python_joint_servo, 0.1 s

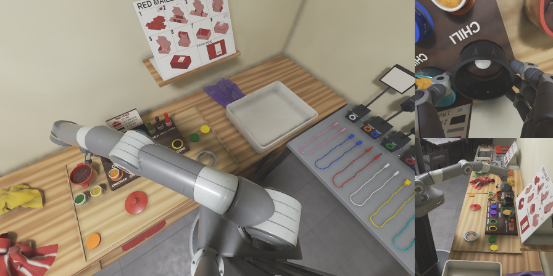R joints -69 77 0 38 -34 70 -37, 400 712 102, 24 1 -97, -7 100 0, 104, tips 0 -66 176, 30 53 178, 0 61 178, -30 54 178. Torso joints 869. Base. Camera 7 160 922, 51 2 -86, 4 -100 0
arm.servo_j([-1.203, 1.345, 0.001, 0.666, -0.600, 1.224, -0.650])
arm.gripper.move(0.104)
arm.move_thumb(0.000, -0.066, 0.176)
arm.move_index(0.030, 0.053, 0.178)
arm.move_middle(0.000, 0.061, 0.178)
arm.move_ring(-0.030, 0.054, 0.178)
torso.move(0.869)
base.move(0.000, 0.000, 0.000)

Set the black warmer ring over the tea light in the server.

arm.servo_j([-1.204, 1.341, 0.001, 0.678, -0.600, 1.211, -0.642])
arm.gripper.move(0.089)
arm.move_thumb(0.000, -0.052, 0.176)
arm.move_index(0.030, 0.045, 0.178)
arm.move_middle(0.000, 0.056, 0.178)
arm.move_ring(-0.030, 0.045, 0.178)
